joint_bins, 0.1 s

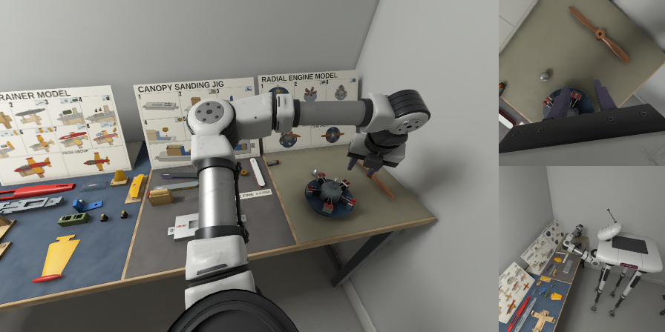R joints -4 109 81 107 88 85 -70, 576 -416 119, 26 -21 -94, -59 -81 2, 44. Torso joints 503. Base. Head -11 43. Camera 251 -16 498, 72 -15 -68, -20 -98 0

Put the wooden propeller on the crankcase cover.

146 129 138 108 132 130 116 103 128 128 128 128 128 128
